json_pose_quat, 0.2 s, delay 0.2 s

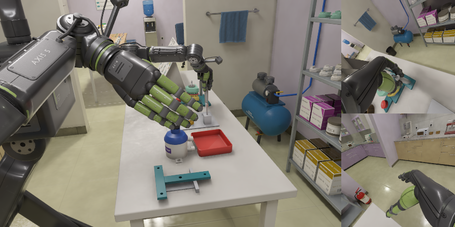R 418 -345 328, 73 18 -66, 24 -97 0, 96, tips 15 -12 123, 21 106 124, 4 106 125, -13 107 122, -28 104 102. L 653 368 94, 2 6 -100, -57 -82 -6, 10, tips 10 -33 124, 26 -52 125, 10 -63 125, -10 -42 62, -21 -40 56. Base. Camera 355 -784 497, 9 91 -41, 99 -13 -6
{"right": {"position": [0.418, -0.345, 0.328], "rotation": [0.051, -0.903, -0.112, -0.412], "gripper": 0.096, "thumb": [0.015, -0.012, 0.123], "index": [0.021, 0.106, 0.124], "middle": [0.004, 0.106, 0.125], "ring": [-0.013, 0.107, 0.122], "little": [-0.028, 0.104, 0.102]}, "left": {"position": [0.653, 0.368, 0.094], "rotation": [0.032, -0.953, 0.300, 0.001], "gripper": 0.010, "thumb": [0.010, -0.033, 0.124], "index": [0.026, -0.052, 0.125], "middle": [0.010, -0.063, 0.125], "ring": [-0.010, -0.042, 0.062], "little": [-0.021, -0.040, 0.056]}, "base": [0.000, 0.000, 0.000]}

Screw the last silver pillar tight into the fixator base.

{"right": {"rotation": [0.052, -0.903, -0.112, -0.412]}, "left": {"position": [0.652, 0.369, 0.093], "rotation": [0.032, -0.953, 0.300, 0.002], "gripper": 0.016, "thumb": [0.020, -0.031, 0.123], "index": [0.026, -0.062, 0.125], "middle": [0.001, -0.062, 0.125], "ring": [-0.010, -0.042, 0.061]}}
